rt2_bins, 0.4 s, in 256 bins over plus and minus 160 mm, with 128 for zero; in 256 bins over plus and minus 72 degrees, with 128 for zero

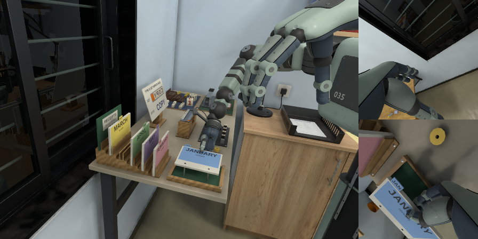R 441 -202 885, 44 90 -6, 3 -8 -100, 2, tips 13 31 105, 18 45 105, 4 46 105, -10 45 102. L 492 241 1245, 0 0 -100, -100 0 0, 81, tips 13 10 103, 18 -89 104, 3 -89 105, -11 -90 102. Base. Camera 661 472 1315, -17 -90 -40, -98 15 8

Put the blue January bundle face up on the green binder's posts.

0 128 128 125 115 134 128 255 128 128 128 128 128 128 128 128 128 128 128 128 128 128 128 128 128 128 0 128 128 128 128 128 128 128 128 128 128 128 128 128 128 128
